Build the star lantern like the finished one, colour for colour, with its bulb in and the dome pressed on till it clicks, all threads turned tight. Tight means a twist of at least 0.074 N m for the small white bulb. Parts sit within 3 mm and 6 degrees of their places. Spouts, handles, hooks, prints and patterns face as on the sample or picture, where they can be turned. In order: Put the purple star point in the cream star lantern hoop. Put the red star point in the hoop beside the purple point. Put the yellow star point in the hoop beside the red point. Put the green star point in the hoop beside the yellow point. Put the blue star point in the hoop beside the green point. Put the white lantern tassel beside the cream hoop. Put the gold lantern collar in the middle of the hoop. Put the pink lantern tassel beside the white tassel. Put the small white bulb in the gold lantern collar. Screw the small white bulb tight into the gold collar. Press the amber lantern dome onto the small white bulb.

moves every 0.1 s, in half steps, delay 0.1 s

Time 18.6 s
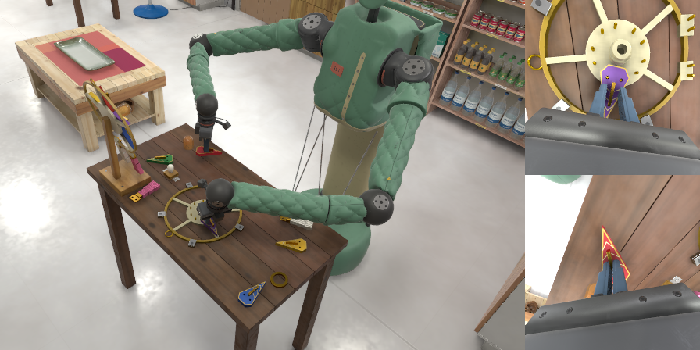C542 R466775594497600497495497400004e450720720 L481780501483594530588501548021e618736487

R496446447487536509500 L561466482481476501506
R497466443485538508500 L582478475479470500500
R498482441486538506500 L592490474481468503500
R495492443484538506500 L597498473483464501500e589506485
R495496443484538504500 L601498474487462501500
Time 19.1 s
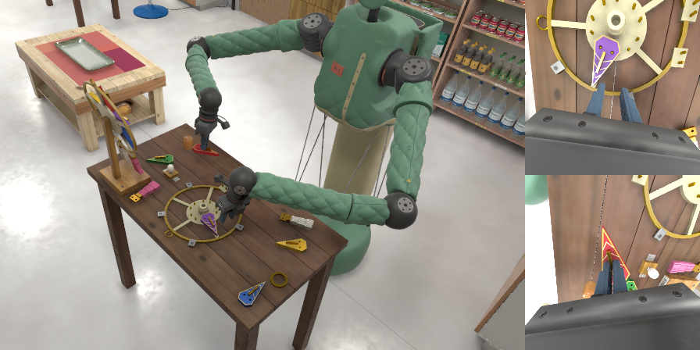C542 R465766580488599488463485408004e449723709 L499775496476597508574512566027e640733480

R497498445485538502500 L600498476494460500500
R497498445484538500500 L602498476499460502500
R497496445484538500500 L601500478504460501500
R497496443484538498500 L604498477506458502500
R499496444487538496500 L600498478508460502500
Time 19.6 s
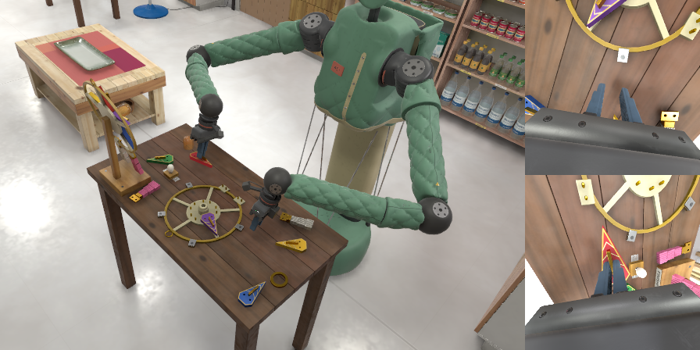C542 R463766565482596480434473430004e450729698 L525775489475597497545515588027e667733479

R499496446489538495500 L598500482512462503500
R496496447490538493500 L594500483515464504500
R497496445488540490500 L592502484517464507500
R498498448488540490500 L574506487516470509500
R497498449490538491500 L554510492512476508500
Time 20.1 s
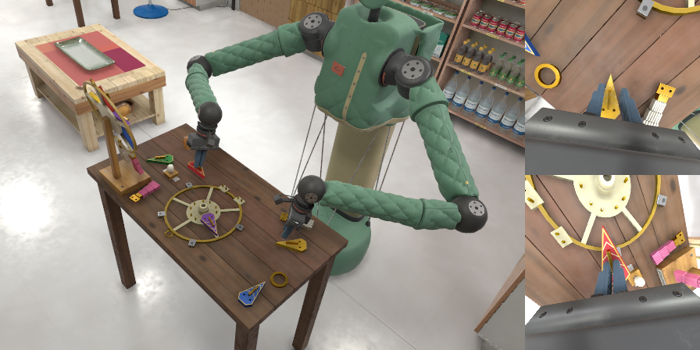C542 R463766550481595477413473460004e452735685 L549776484471596499513505599027e693729481

R496498449490538491500 L530510496507486504500
R496498449491538489500 L511504499503492503500
R496498449491538489500 L501502502
R496496447493538490500 L501498502500500500500
R500496448495538488500
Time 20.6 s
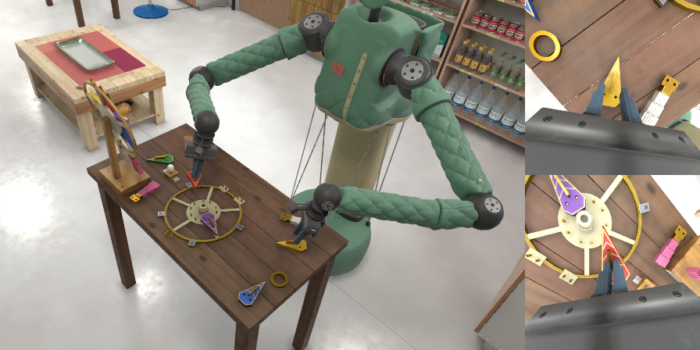C542 R461766535482595476402481497004e456741671 L555778483468595501503500600027e699729483

R499496450497538487500
R499496452500538485500
R497498449502538484500
R499500450504538485500
R499500452506538485500
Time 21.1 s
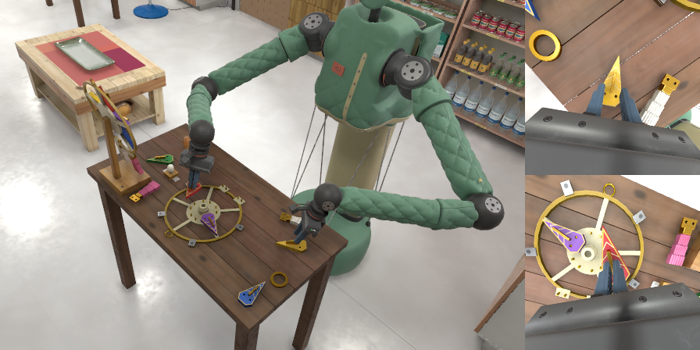C542 R461766522487597481404493528004e462743654 L555778483468595501503500600027e699729483

R499508452508538486500
R498516454510536486500
R500528454512536487500
R500534456511536489500
R501538467511530491500
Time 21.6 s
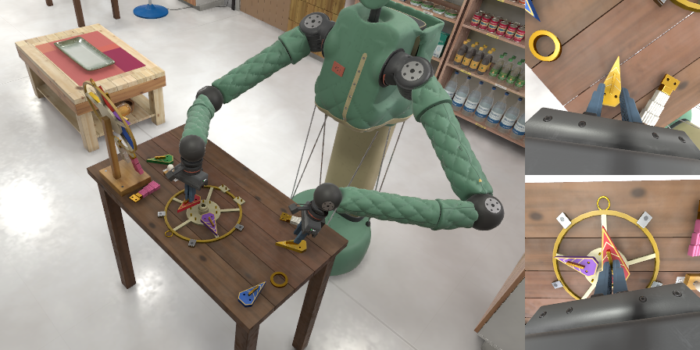C542 R461771509496600494418500558004e469743635 L555778483468595501503500600027e699729483

R500534477510524493500
R499524489507514496500
R501514496502508499500e520506472
R499504502
hold
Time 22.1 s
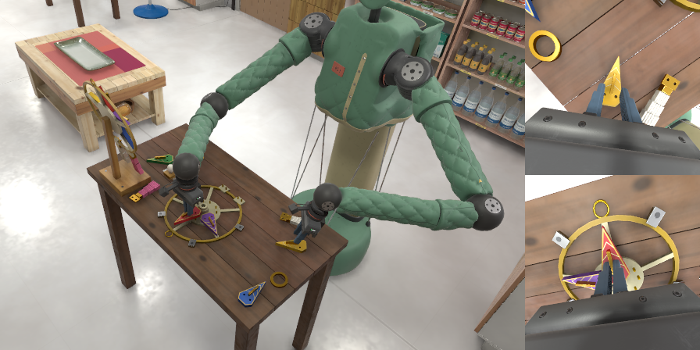C542 R461779505500600500429500570004e474745629 L555778483468595501503500600027e699728483

hold
hold
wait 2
L499496504
R499496504 L498496506
hold
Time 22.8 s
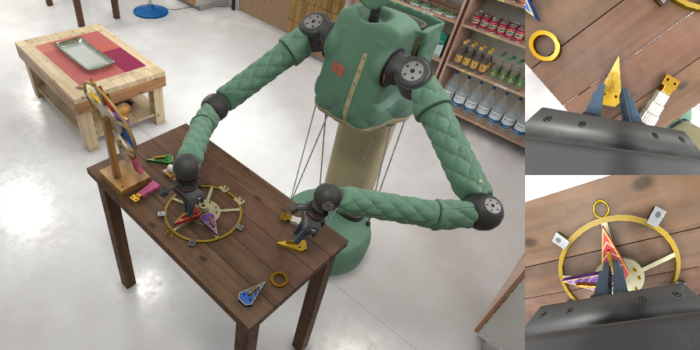C542 R461779505500600500428500570004e474745629 L555778483468595501503500600027e699729483

hold
L499496502
hold
L499498502
R499498504 L499502502
R499500504 L499508502
R499504504 L499516502
R501508502 L499522504
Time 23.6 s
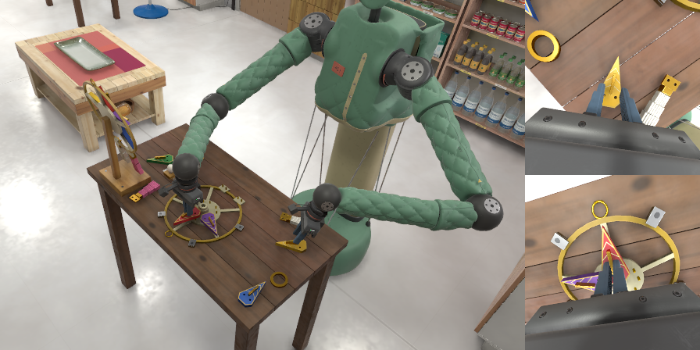C542 R460779505500600500428500570004e474745629 L555780483468595501503500600027e699730483

R501510502 L501522504
R501512502 L501518502
R501512502 L501512502
R499512504 L499508502500500500473
R499506504
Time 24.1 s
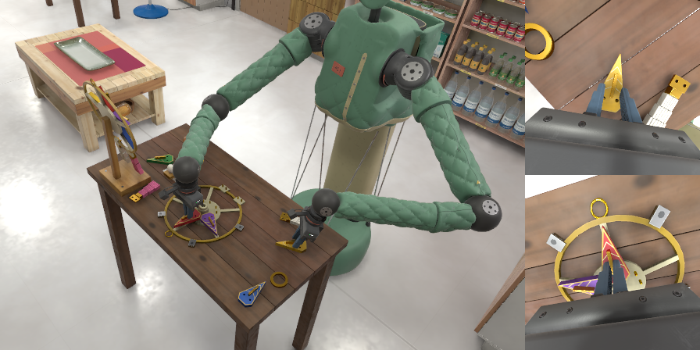C542 R461783505500600500428500570004e474746630 L555785483468595501503500600027e699731484

R499504504
hold
hold
hold
hold
R499500504500500500517 L499492504
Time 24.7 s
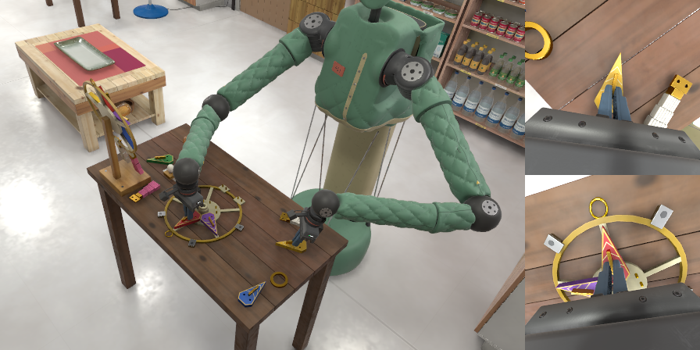C542 R461784505500600500429500570004e474746630 L555785483468595501503500600004e698731484

L499484504
R499496504 L492468506
R501486504 L483454510500502500500
R498468508496496501500 L462444518500506500500
R491452516493494504500 L440442529500510500500
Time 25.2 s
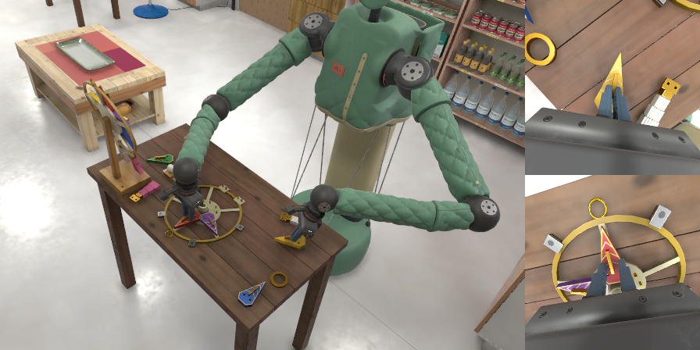C542 R460782505500600499428500569021e473746631 L550777485468595502505499600004e694731482

R478444535485490508500 L419454538499512498500
R468444555480484511539 L405470542498512499500
R458458576479480515500e462510593 L400486545500512500500
R454472585480476519500e465512602 L402492545500512500500
R452488590484474520500 L403496544500510500500
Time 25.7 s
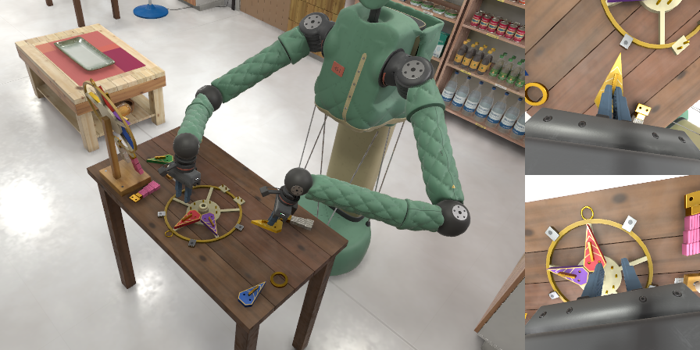C542 R452771520489598483418501558054e464746652 L527771495469595506516499599004e669736480

R449490594490472522500 L401496543499510502500
R450498596497470520500 L399496542499512502500
R450496596503468518500 L401498543498512499500
R453498595508468515500 L401496543498512499500
R455498595511466511500 L403496544499512502500
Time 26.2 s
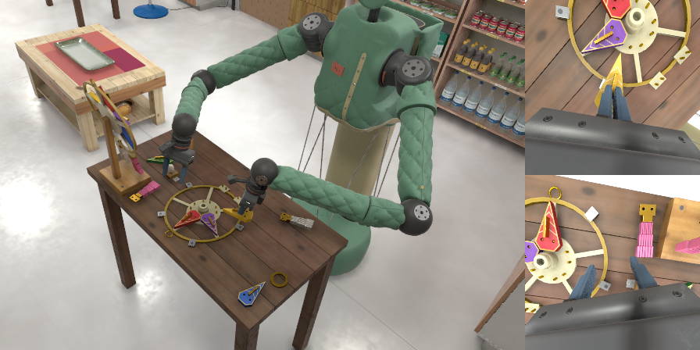C542 R437770546478595476406486530060e456742681 L498771507470595509527500596004e641740483

R456498598512466508500 L403496544499512502500
R457496596512466503500 L403496542499512502500
R457498596508466494500 L401496541500512500500
R462502593504466487500 L406496540500510500500
R465510590497468482500 L408498541499510502500
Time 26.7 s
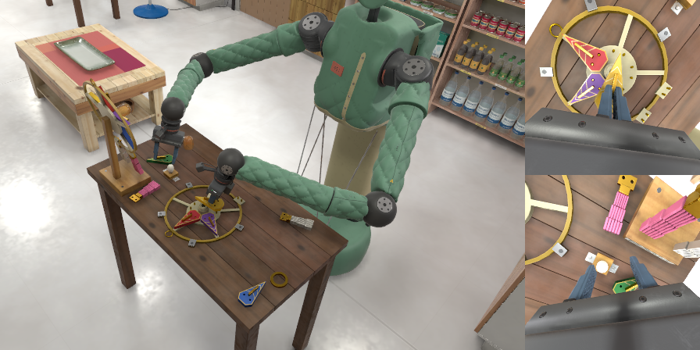C542 R427771569486596478401486502060e452734706 L475771516472595512536499593004e614739490

R469516583493470481500 L413500538499512502500
R473522567490476483500 L429508530499510502500
R480524550490482485500 L446516522499508502500
R493518527493490490500 L472524511
R499510512495494495500 L488526505
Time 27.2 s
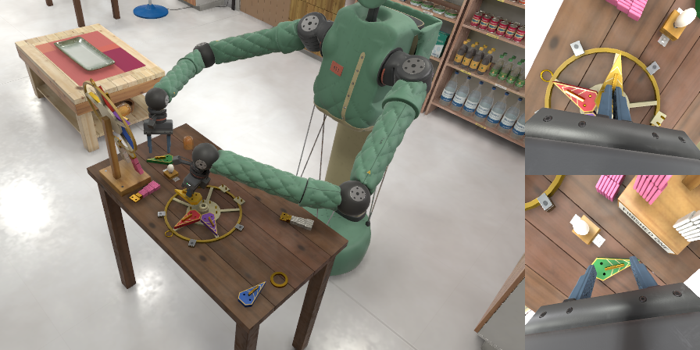C542 R420777585505595469402500482060e455732722 L457775524472595514544500590004e598738498

R504504501 L500518500500502500500
R502500501 L504512499
L504504501500500500500
hold
hold
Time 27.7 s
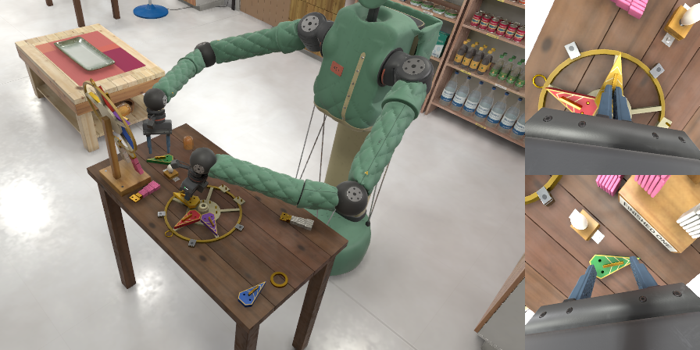C542 R420778585506595468402500482060e455733723 L457778524472595514544500590004e598739499

hold
hold
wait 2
R505494497 L505496497
hold
R505496497 L505496497
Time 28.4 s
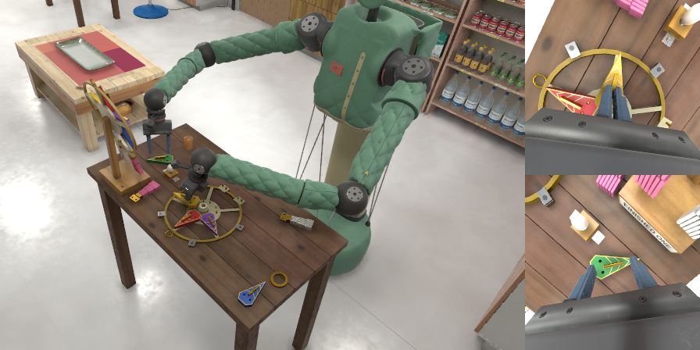C542 R420777584506595469402500482060e455733723 L457778523472595514544500590004e598739498

hold
hold
R502502501 L504498501
R502508501 L504500501
R504516501 L502504501
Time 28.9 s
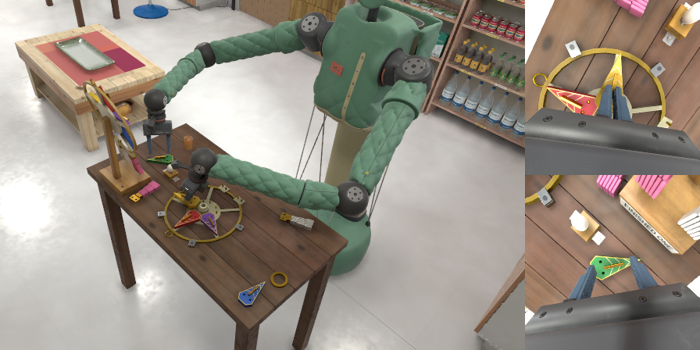C542 R420779584506595469402500482060e455733723 L458779523472595514544500590004e598739498

R504520501 L502506501
R502522501 L502510501502502501500
R502520501 L502512501
R502514501502500501500 L502512501
R502508501502500501478 L504512499
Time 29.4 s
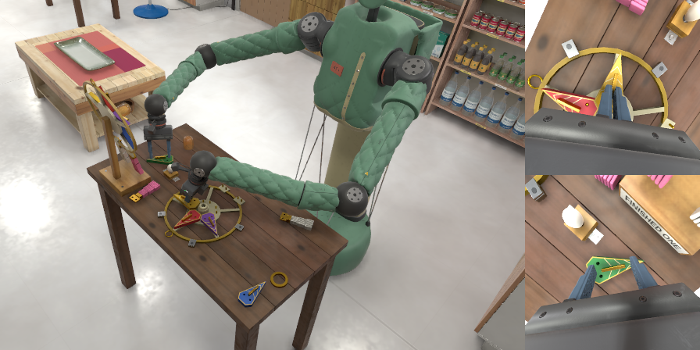C542 R420785584506595469402500482060e456735722 L457782524472595515545499589004e598741499

L504508499
R504498501 L504506499
hold
hold
hold
hold
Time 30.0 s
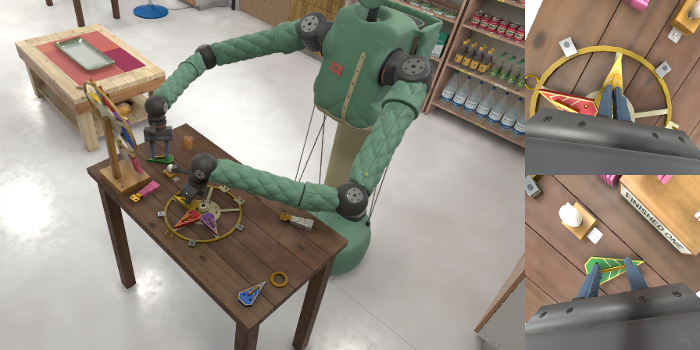C542 R420785584506595469402500482042e456735722 L457783524472595515545499589004e599741499

hold
R502490499 L504498499500500500517
R502484499
R505466497500504500500 L504494499
R510450494500510500500 L502488499
R519436484500520500500 L506472493496496499500
R528434475500530500500 L513460483494492500500
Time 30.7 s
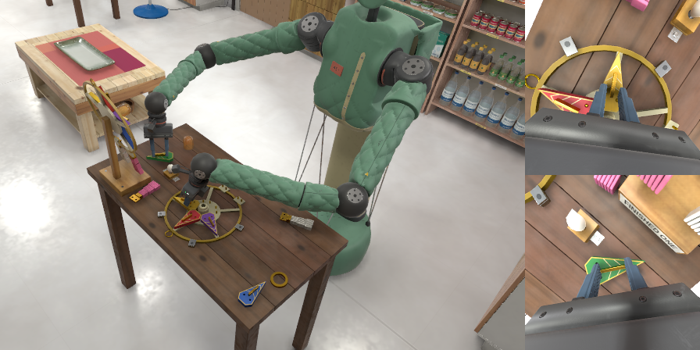C542 R422776583504595469401500489042e455733722 L458781523472595514544500590021e599740498

R534436466500536500500e496510463 L527458462489484501500
R540446461499540502500 L542464439485476500506
R544466460500542500500 L554476419484472500500
R545482458500542500500 L559488406483468501500
R542492460500540500500 L564496404485466502500
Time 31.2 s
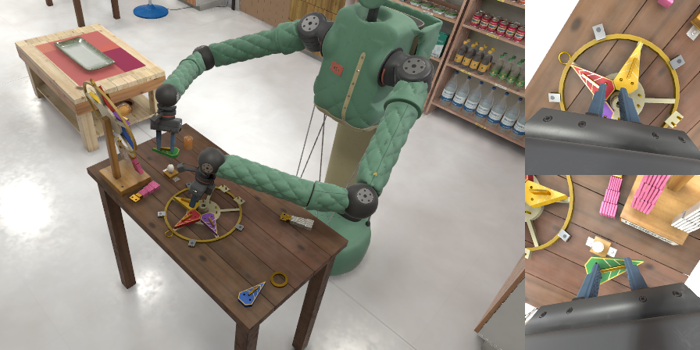C542 R430766574494595469402500521042e454735714 L467775509471596498527510596027e609735491

R542496460500540500500 L566496404489464503500e555506480
R542496462500540500500 L564496406493464504500
R544496462499540502500 L565498408496464505500
R544496460499542502500 L566496406501462504500
R544498462500542500500 L565498408505462504500
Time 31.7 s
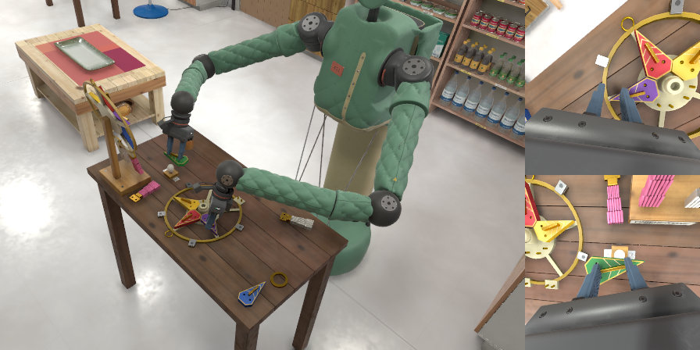C542 R442766563482595474418500558042e455741701 L484774482471594481491517598027e626736484

R544498462500540500500 L565498408505464504500
R544498462502540501500 L565498408505464505500
R544496462502540501500 L565496408507464506500
R544496462500540500500 L564498410509464505500
R544496462500542500500e505502429 L567498409509464505500
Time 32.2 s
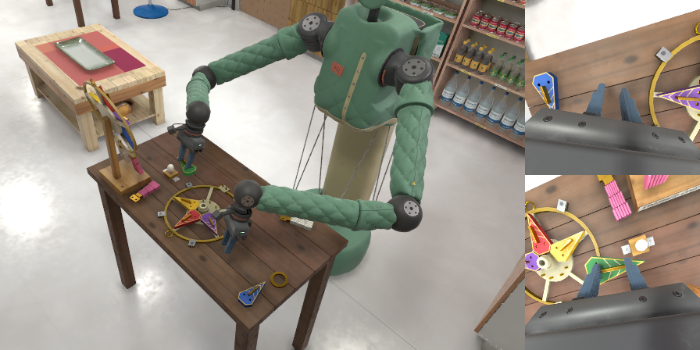C542 R452766554475595482441500581042e458747684 L499775460474594478463511592027e641735481

R543498464500540500500e492472433 L564496412509464507500
R541496466499540502500e485456436 L564498412507464506500
R545500465500540500500e488456432 L560502417507464506500
R545506465500542500500e491458429 L548508432505470505500
R543516464500542500500e495460430 L535508449502476507500
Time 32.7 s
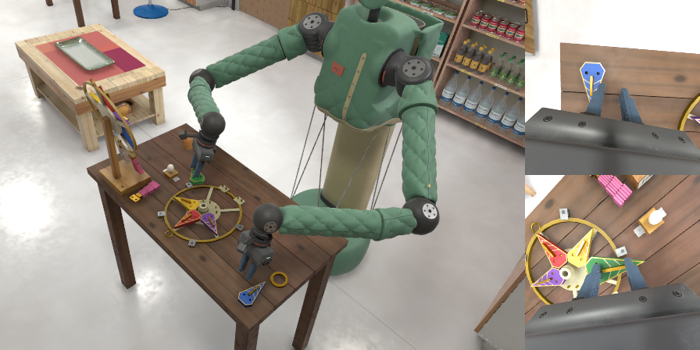C542 R464767543469595493478499598042e455737668 L516776436476594477433501574027e652735480

R543528466500540500500e500464432 L520508474499484504500
R540534469498540499500e504470435 L510504488
R534538476498536499500e511490445 L502500501500498500500
R525536484499528498500e512500456
R517526490501518498500e507492469
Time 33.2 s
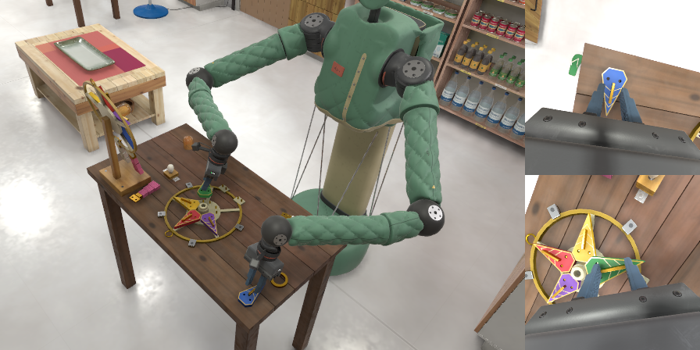C542 R473775536468595503509500600042e456731655 L519778431476594476428499569027e654736480

R505514497500508500500e501488480
hold
R501498502
hold
hold
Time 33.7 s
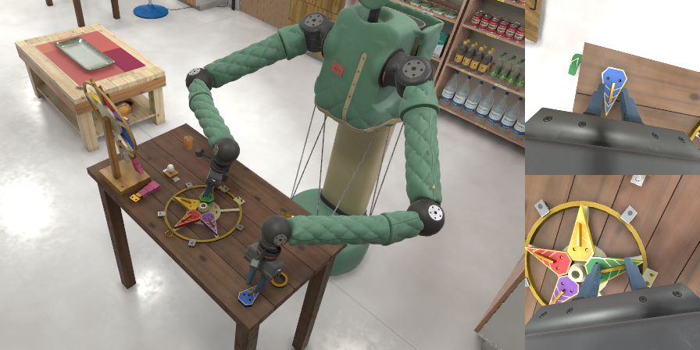C542 R474778535469595505514500599042e455730654 L519778431476594476428499569027e654736480

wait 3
R498498506 L496496505
hold
R498498506 L498496506
hold
hold
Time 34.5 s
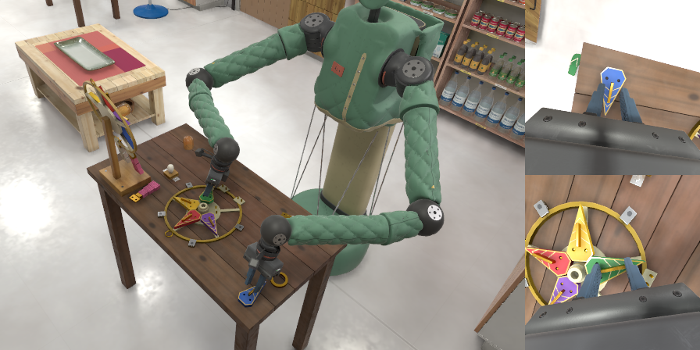C542 R474778535469595505514500599042e455730654 L518778432476594476428499569027e654736480

R499496502
L499498502
R499498502 L499504502
R499502502 L501512504
R499506502 L501518504498498499500
R499508502 L501520502
R501512504 L499520502
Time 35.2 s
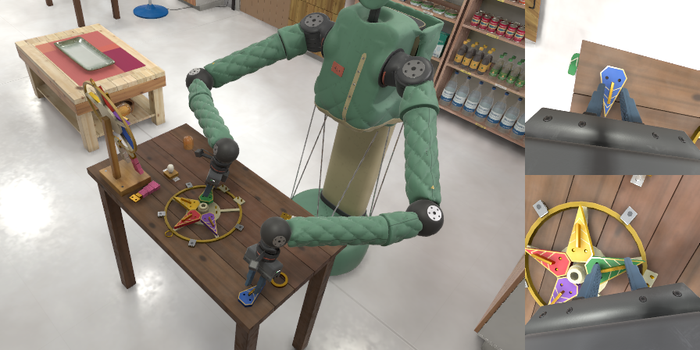C542 R473780535469595505514500599042e455730654 L518782432476594475427500569027e654738481

R501512504 L499514502
R501512502 L499510504
R499510502 L501502502500500500473
R499508502 L501500502
R499504504
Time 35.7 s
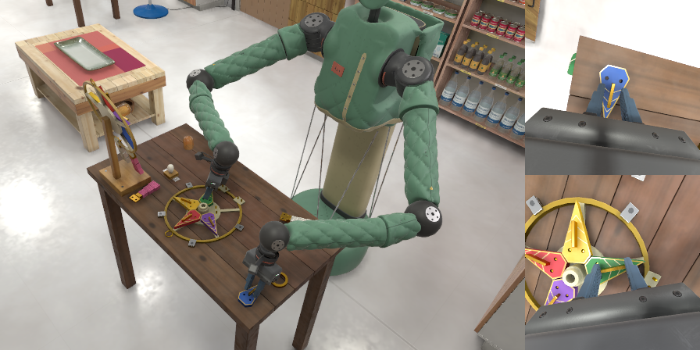C542 R473783535469595505514500599042e456732654 L518785432476594475427500569026e654739481

hold
hold
hold
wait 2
R499500502502500499517 L499490502
L499484504
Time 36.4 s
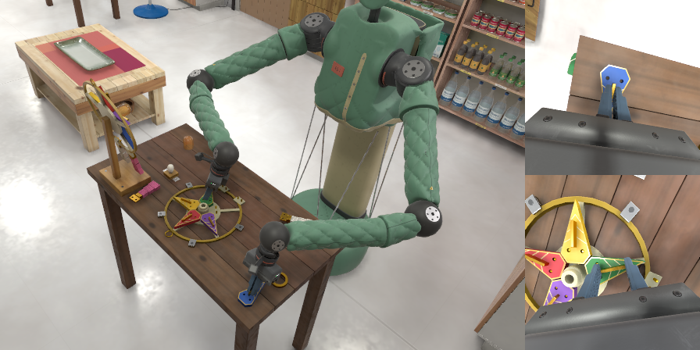C542 R473783535469595504514500599042e456732655 L518785432476594475427500569004e653739481

R501496504500500500500 L497468512500504500500
R501486504 L494452523500506500500
R499466504498496499500 L485440548500512500500
R498448506499490498500 L476442572500516500500
R494436513497480495500 L469456595500520500500
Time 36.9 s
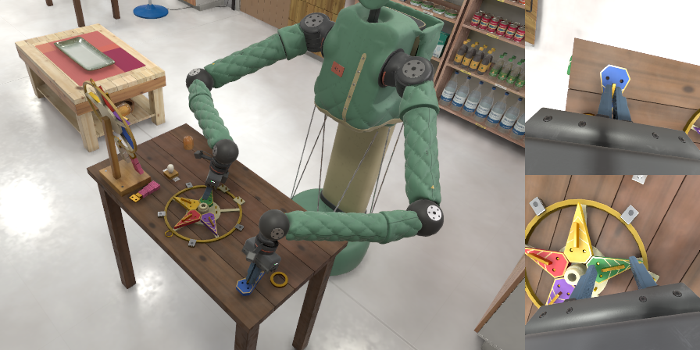C542 R473778535470595503511500599059e455729656 L515774441475594477433500574004e653736480

R488432520495472495488 L464472608500522500500
R485436525493466494500 L460486615500522500500
R482444528495462495500 L459492617500522500500
R482460528495460496500 L460496613500522500500
R482476526494460498500 L462498614500524500500
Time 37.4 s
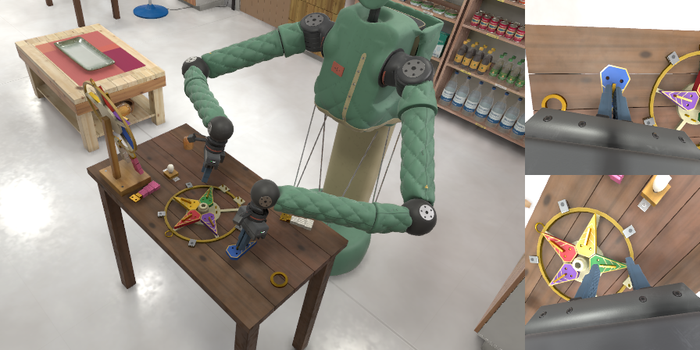C542 R469763542475596489477505597047e449721668 L504771472470594482450500587004e647738481

R483492531496460499500 L462498614502524501500
R481496530498460499500 L461496618502522501500
R481498532499460502500 L462498616500522500500
R483496533501460504500e491482539 L461502618500524500500
R483496531502460507500 L463510610500522500500
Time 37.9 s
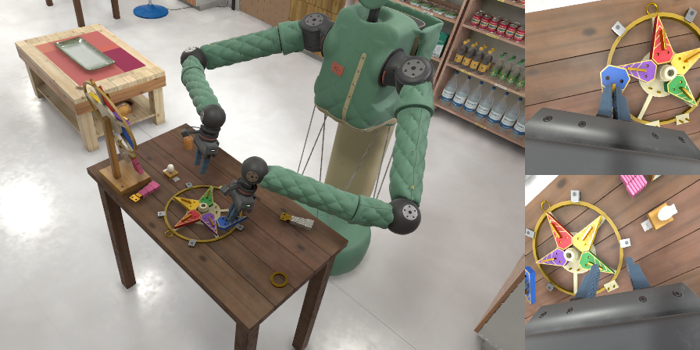C542 R464763549479596481447506584047e446718682 L495771499467594489468500595004e636742485

R482496528502460507500 L467518605500522500500
R483498531504460507500 L472524588502520501500
R483496533506462508500 L480524563502516501500
R483496531508460508500 L489520539
R481496530507462510500 L497514518500504500500
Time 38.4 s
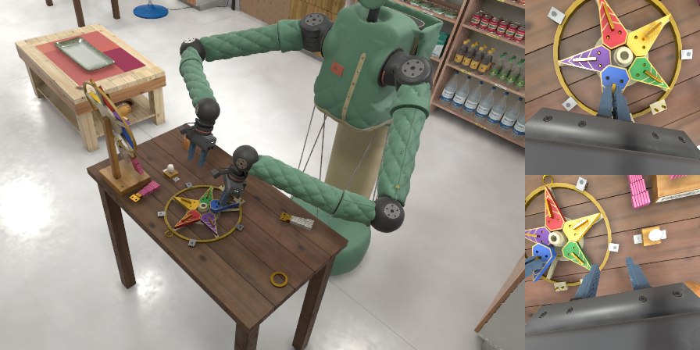C542 R458763557480595478418497557047e445713693 L488777519466594494482500598004e627747490

R483498531509462511500
R483498533509462511500
R483496533510462509500
R481494532510462509500
R483496531510462509500
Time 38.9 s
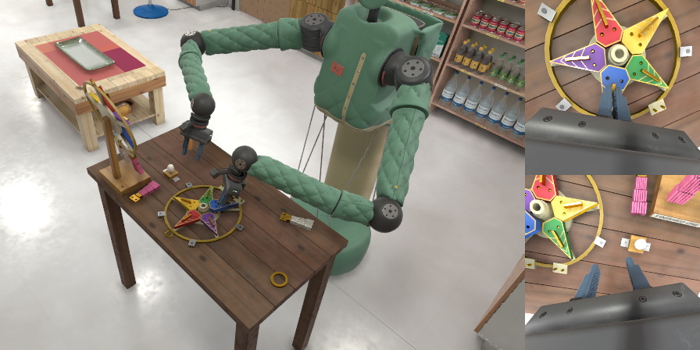C542 R453763566479595478404485526047e444709701 L488778520466594494483500598004e627747490

R483498533510462509500
R483498533510462509500e499480520
R483496533511462511500e499480520
R483494533511462511500
R483496531512462510500
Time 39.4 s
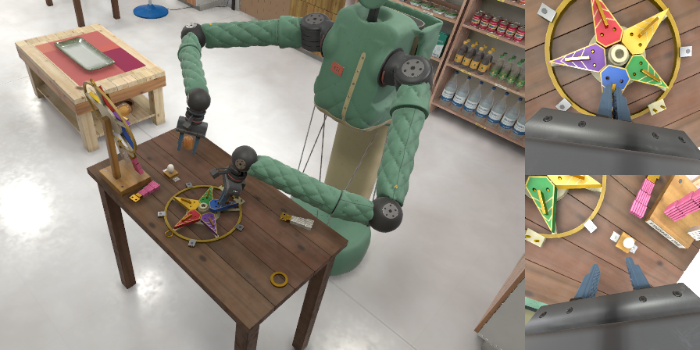C542 R449763573478596480403476494047e444703709 L488778519466594494483500598004e627747490

R481498532512464510500
R481498532512462510500
R483496533512462510500
R483494533512462508500
R483496531512464508500
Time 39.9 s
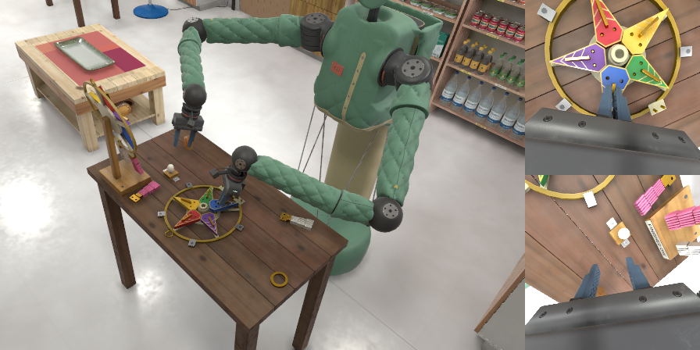C542 R443763581477596483413471459047e445700717 L488778519466594494483500598004e627747490

R483498531512464508500
R483498533512462508500
R483496533510460507500
R483498531510462507500
R484500529509462507500e503492518
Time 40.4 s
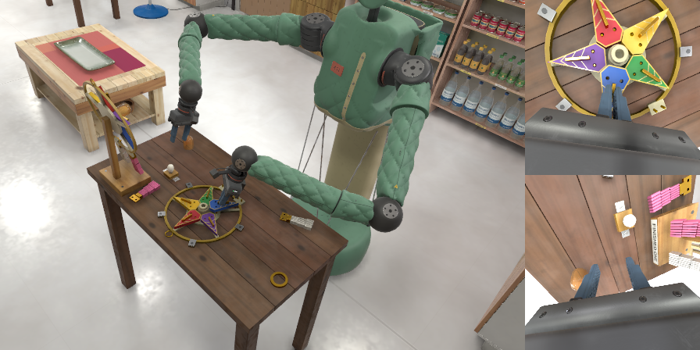C542 R438763590476596484434472430047e446697724 L488778519466594494483500598004e627747490

R488506522507466506500e503494513
R491510518505474505500e502500507
R497508510503484503500e500504500
R501506504501492502500e498504491
hold
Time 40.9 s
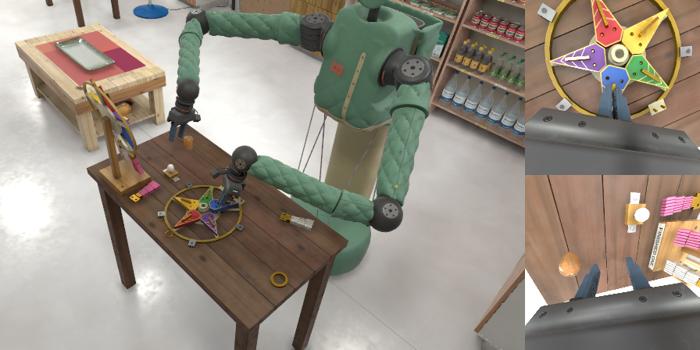C542 R435765593476596483451473417047e447696728 L488778519466594494483500598004e627747490

hold
hold
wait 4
R505496497 L505498497
L507498498
hold
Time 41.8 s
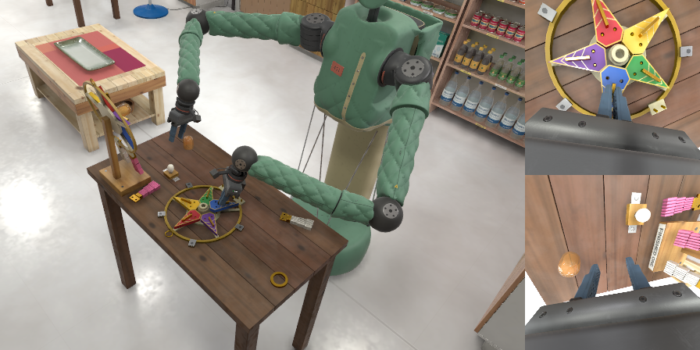C542 R436766593476596483451473417047e447696728 L488778519466594494483500598004e627747490

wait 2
L502498501
L504500501
L504504501
L504508499
L502510499
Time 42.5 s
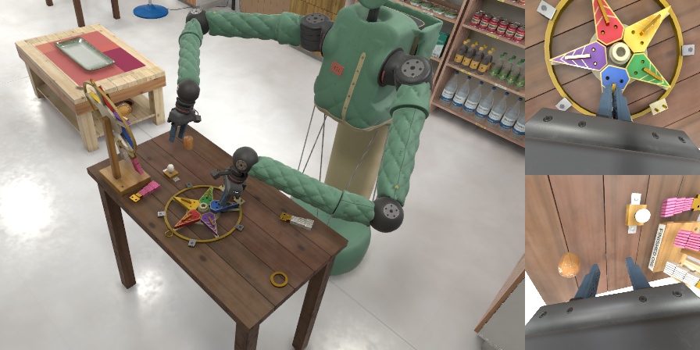C542 R436766593476596483451473417047e447696728 L489780519466594494483500598004e628748490

L502512499
L502512501499500502500
L504514501
L504508501
L502506501
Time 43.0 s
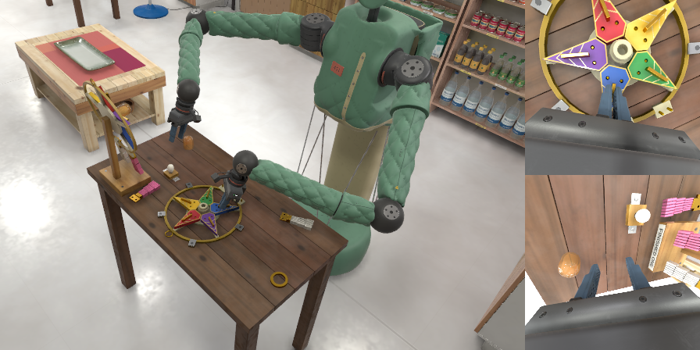C542 R436766593476596483451473417047e447696728 L488783519465594494483500599004e629749491

hold
hold
hold
L504502499500500500517
hold
L502500501
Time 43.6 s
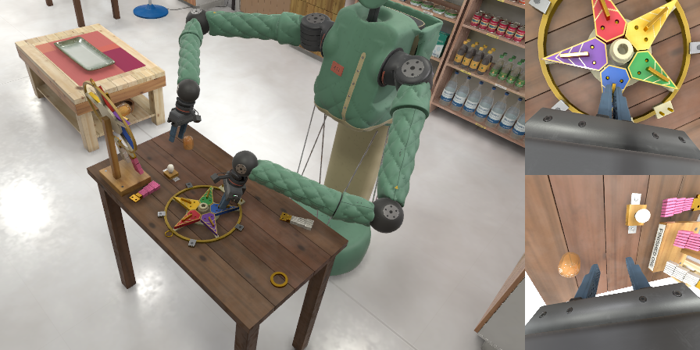C542 R436766593476596483451473417047e447696728 L489783519466594494483500598020e628749491

hold
L501498502
L501494502
L506484502500502500500
L515470500498504499500
L533464495497506497500
